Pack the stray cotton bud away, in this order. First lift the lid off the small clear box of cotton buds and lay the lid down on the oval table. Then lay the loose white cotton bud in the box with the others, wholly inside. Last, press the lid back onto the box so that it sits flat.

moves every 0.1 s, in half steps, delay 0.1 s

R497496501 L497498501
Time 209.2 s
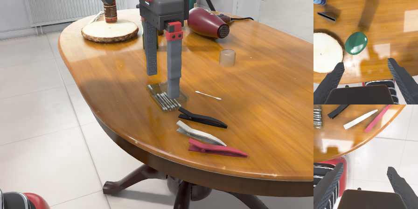C531 R500562371500600500538500407080e451497366 L487530507500600500538500407080e444451483

R498498508500506500500 L496496500
R498498520500516500500 L496490500
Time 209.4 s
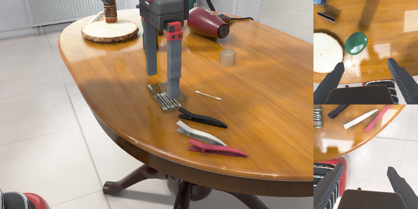C531 R500562371500600500537500407080e451497366 L487530507500600500538500407080e445451483

R499498531500526500500 L495486502
R500498537500530500500 L497486501
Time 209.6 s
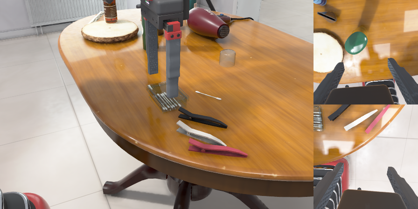C531 R500563373500600500532500405080e452497367 L487529507500600500538500407080e444451483

R500498541500534500500 L497486501
R500498546500538500500 L497484501
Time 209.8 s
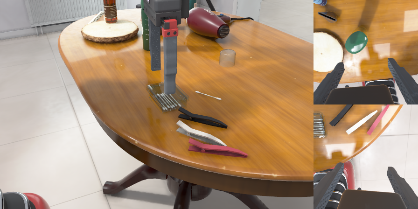C531 R501563377499600500522500402080e452497369 L487528507500600500538500407080e444450483

R500498546499542497500 L496480503
R502498547499542497500 L497478501
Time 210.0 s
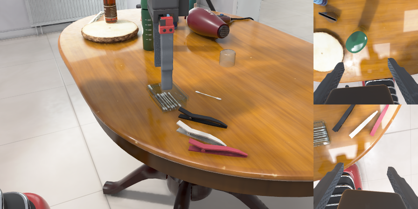C531 R501563381499600500509500400080e453497371 L487526507500600500538500407080e444450483

R501500548500542500500 L497478501
R501500548502540501500 L496478500
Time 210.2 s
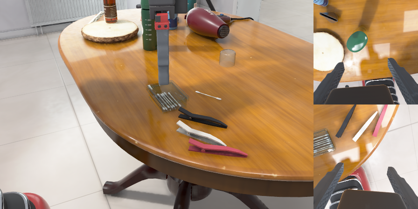C531 R501563385500600500495500400080e453498373 L487524508500600500538500407080e444449483

R500500550502540501500 L496478500
R501498548500540500500 L496476500
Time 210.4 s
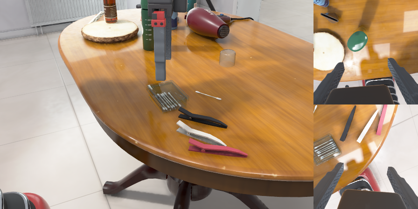C531 R502563390500600500482500402080e454498377 L487523508500600500538500407080e444448483

R501498548500542500500 L496476500
R501498548500542500500 L496476500
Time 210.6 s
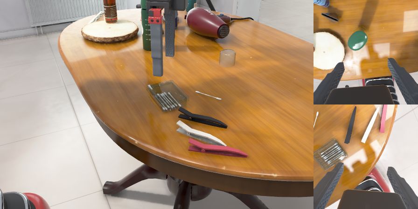C531 R502563395499600500469500405080e455498380 L487520508500600500538500407080e444447483

R501498548501542498500 L497476501
R502498547499540497500e504486543 L497476501e503492504
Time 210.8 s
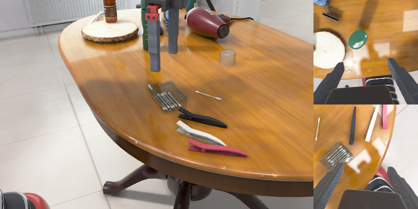C531 R502564399499600500456500410080e456499383 L487518507500600500538500407080e444446483

R501498548500540500500e501484544 L497476501e503486504
R501496548500542500500e506486547 L497478501e504488505
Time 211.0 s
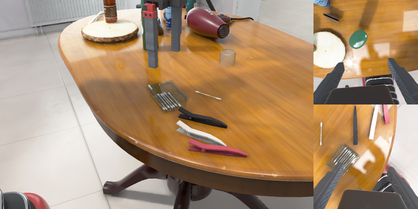C531 R503564404500600500445500417080e456498386 L487516508500600500538500407080e444445483

R499498547500542500500 L496480500
R499498547498540499500 L497480501
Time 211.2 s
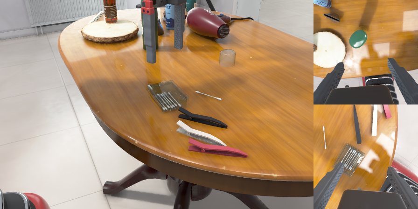C531 R503564409500600500431500428080e457496392 L487514507500600500537500407080e444444482

R499500547498540499500 L496484500
R500500546498542499500 L497484501
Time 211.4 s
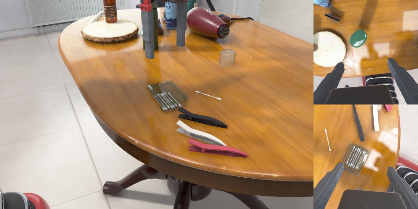C531 R503564413500600500424500435080e457496394 L487513507500600500538500407080e444444482

R499500543500538500500 L496486500
R499498536501532498500 L497488501
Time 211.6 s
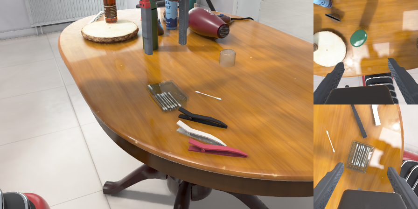C531 R504564417500600500416499446080e457496398 L487512508500600500538500407080e444443482

R500496532501528498500 L496490498
R502498529501526498500 L496490500
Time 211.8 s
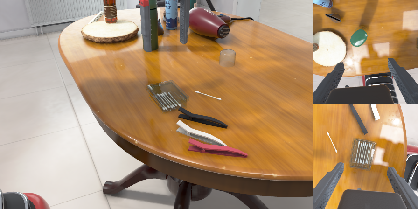C531 R504564420500600500411500455080e458496402 L487511508500600500538500407080e444442482

R501498523500520500500 L496492498
hold
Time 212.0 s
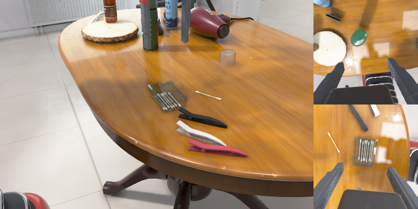C531 R504564423500600500407500462080e458495404 L487510508500600500538500407080e444442483

hold
hold
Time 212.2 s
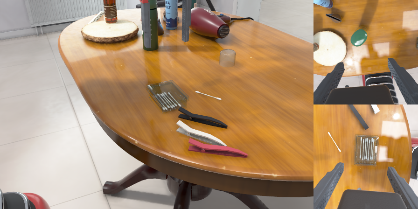C531 R504564424500600500406500465080e458495406 L487510508500600500538500407080e444442483

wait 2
R496496498 L496496500
R494494499 L494496499
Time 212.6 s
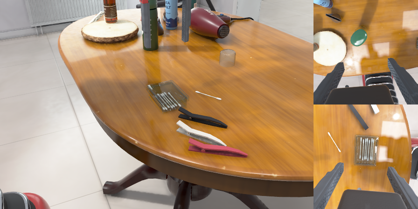C531 R504564424500600500406500465080e458495406 L487510507500600500538500407080e444442483

L494496499
hold
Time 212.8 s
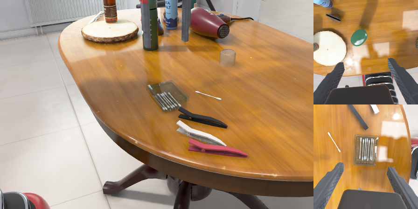C531 R504564424500600500406500465080e458495406 L487510508500600500538500407080e444442482

hold
hold
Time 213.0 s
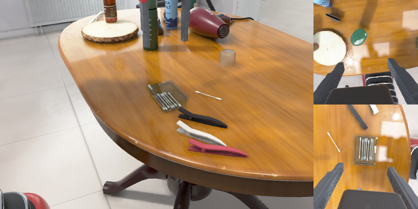C531 R504564424500600500406500465080e458495405 L487510507500600500537500407080e444442482

R497498501
R497508501e501508507 L496508500e503506504
R498522499e501524507 L496522500e503522504
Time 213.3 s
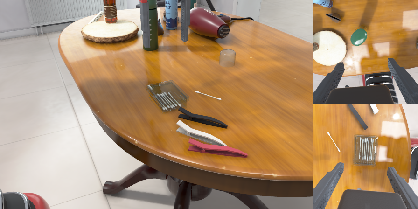C531 R504564424500600500406500465080e458495405 L487510507500600500538500407080e444442482

R498540499e502542505 L496540500e503542504
R497554501e501552507 L497554501e503552504
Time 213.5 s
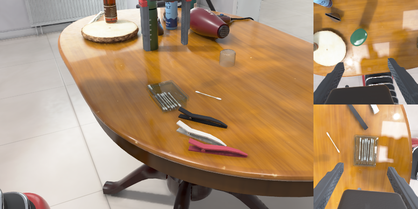C531 R504567424500600500406500465080e458497406 L487513507500600500538500407080e444443482

R497554501e501552507 L498556499e503550504
R497552501e499550506 L498554499e503550504
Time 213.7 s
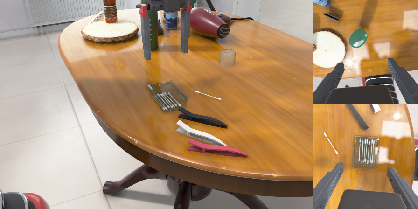C531 R504573424500600500406500465080e458502406 L487518507500600500538500407080e444449482

R498546499e500548504 L497546501e503548504
R496542498e500546504 L497542501e503546504
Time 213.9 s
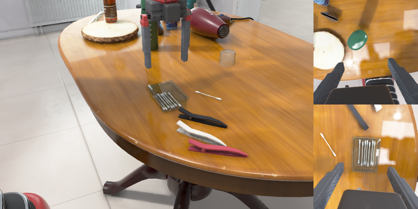C531 R504578424500600500406500465080e458507406 L487523507500600500538500407080e444453482

R496542498e500546504 L497542501e503546504
R497536501e503544504 L496538498e503544504
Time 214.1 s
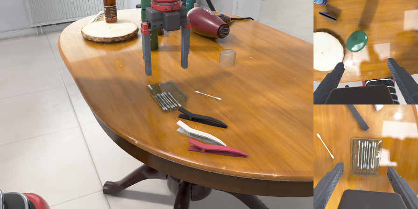C531 R504582424500600500406500465080e458511406 L487527507500600500538500407080e444458482

R497524501e503532504 L496524500e503532504
hold
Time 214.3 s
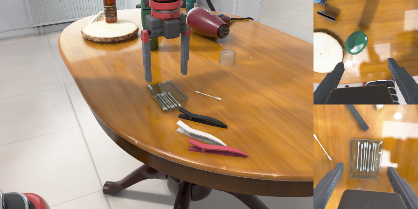C531 R504586424500600500406500465080e458516406 L487531507500600500538500407080e444462482

L497500501
hold
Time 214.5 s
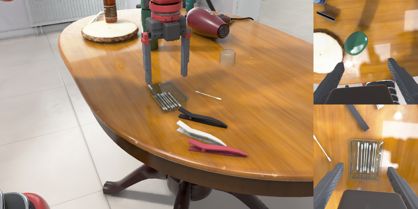C531 R504586424500600500406500465080e458517405 L487532508500600500538500407080e444464482

hold
hold
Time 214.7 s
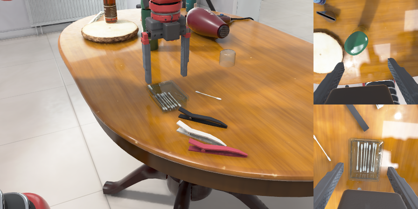C531 R504586424500600500406500465080e458517405 L487532508500600500538500407080e444464482

R499516502501498498500
R499532502499494497500 L496498498
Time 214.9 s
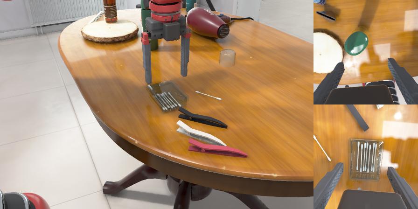C531 R504587424500600500406500465080e458517406 L487532508500600500538500407080e444464482

R499540502
R497538501
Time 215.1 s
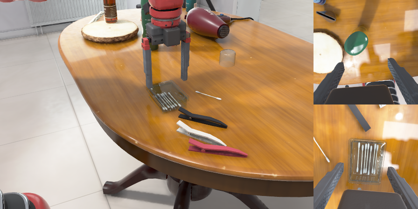C531 R504591424500600500407500463080e457519406 L487532507500600500538500407080e444464482

R497530501
R498522499
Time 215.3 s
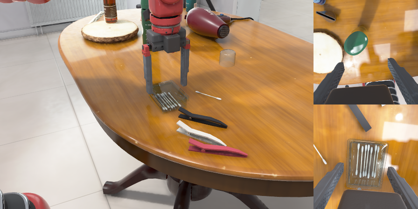C531 R504594424500600500407500462080e457521407 L487532507500600500538500407080e444464482

R498512499
hold
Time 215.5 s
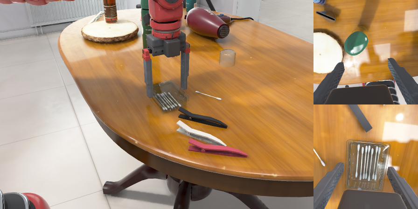C531 R504596424501600500407500462080e457522408 L487532507500600500538500407080e444464482

R497500501
R497498501500500500482
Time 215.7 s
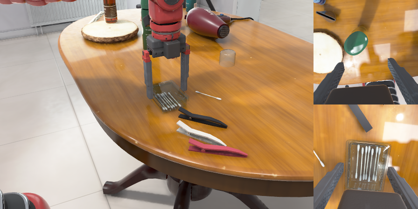C531 R504597424501600500407501462080e457523408 L487532507500600500538500407080e444464482

hold
hold
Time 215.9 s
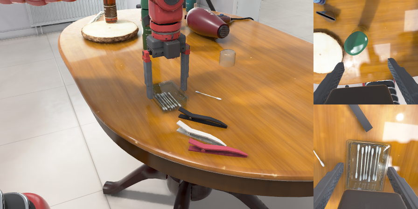C531 R504597424501600500407500462080e457523408 L487532507500600500538500407080e444464482

hold
hold
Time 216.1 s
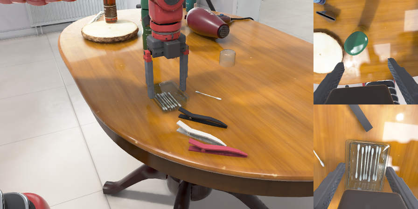C531 R504597424501600500407500462074e457523408 L487532507500600500538500407080e444464482

hold
R498488499
R496478498
R496468498
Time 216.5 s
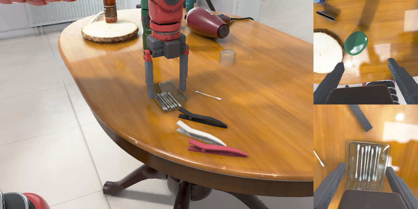C531 R504597424501600500407500462074e457523408 L487532507500600500538500407080e444464482

R496464503
R491464525
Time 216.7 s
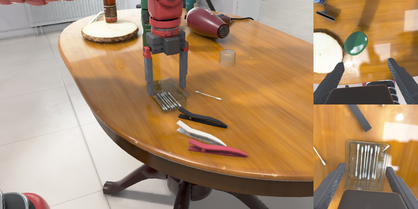C531 R504594424501600500407500462074e457522407 L487532507500600500538500407080e444464482

R481470551
R468486578
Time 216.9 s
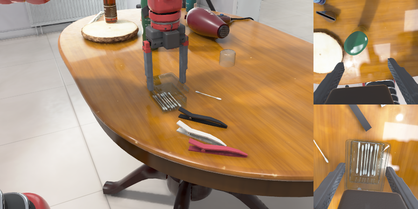C531 R504591425501600500407501462074e457520407 L487532507500600500538500407080e444464482

R459500594501500503500
R458512605
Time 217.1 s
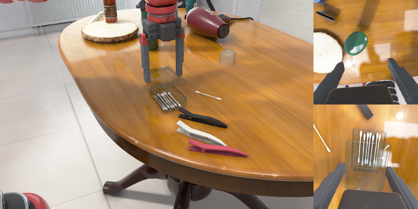C531 R501589432501600500407501462074e456520410 L487532507500600500538500407080e444464482

R462522598
R469544572
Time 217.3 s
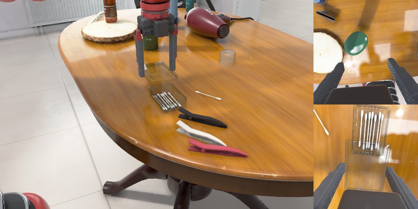C531 R497590441500600500407500462074e455521417 L487532508500600500538500407080e444464482

R481560538
R491556513
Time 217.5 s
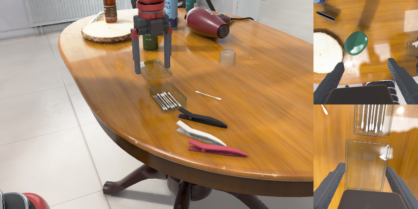C531 R495594450500600500407500462074e453522423 L487532508500600500538500407080e444464482

R497536501
R497520496
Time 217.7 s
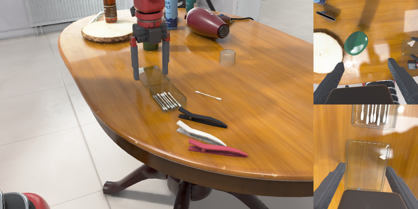C531 R494600452499600500407499462074e452524426 L487532508500600500538500407080e444464482

R497508496501500498510
R498502499
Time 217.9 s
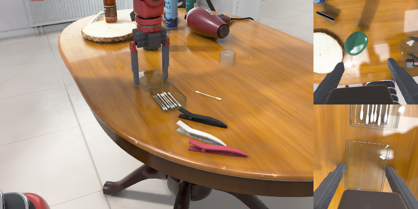C531 R494602451500600500407500462074e451526426 L487532507500600500538500407080e444464482

hold
hold
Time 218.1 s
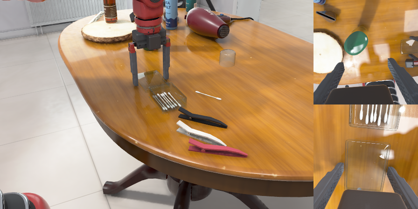C531 R494603451500600500407500462080e451526426 L487532507500600500538500407080e444464482

hold
R498496499
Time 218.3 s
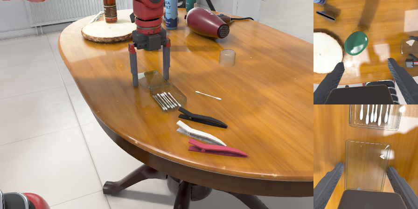C531 R494603451500600500407500462080e451526426 L487532508500600500538500407080e444464482

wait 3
R498480499
R499462497
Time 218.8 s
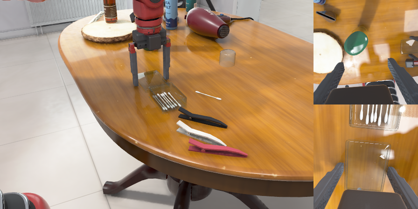C531 R494603451500600500407500462080e451526426 L487532508500600500538500407080e444464482

R506442494497496496500
R514436487494490494460
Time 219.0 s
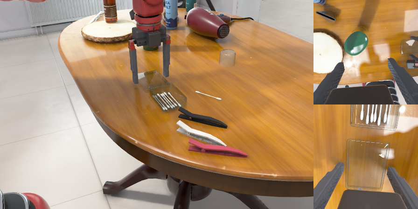C531 R494599451500600500408500462080e452524424 L487532508500600500538500407080e444464482

R529450480490480490460
R541474472484472487460
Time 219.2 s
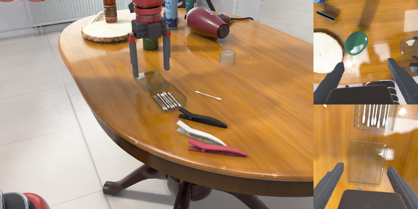C531 R495594450502600499409502459080e452523424 L487532507500600500538500407080e444464482

R545492472481468485500
R547500469480466482460
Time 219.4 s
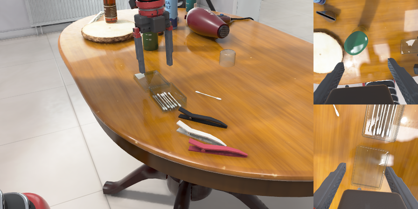C531 R499591448506600495412503452065e452521425 L487532507500600500538500407080e444464482

R547502469481466480472
R548502467482466479500
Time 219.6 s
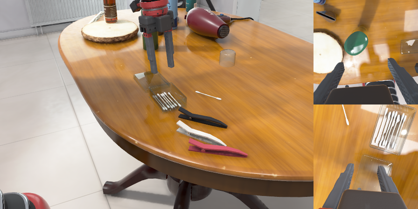C531 R503591445512599490418504443040e452521427 L487532508500600500538500407080e444464482

R547500469481466480500
R549500470481466480500
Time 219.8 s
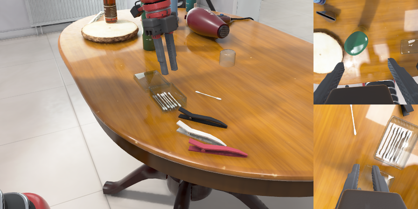C531 R508592442519597486425505434022e451523427 L487532508500600500538500407080e444464482

R549500470481466480500
R549502470482466479500
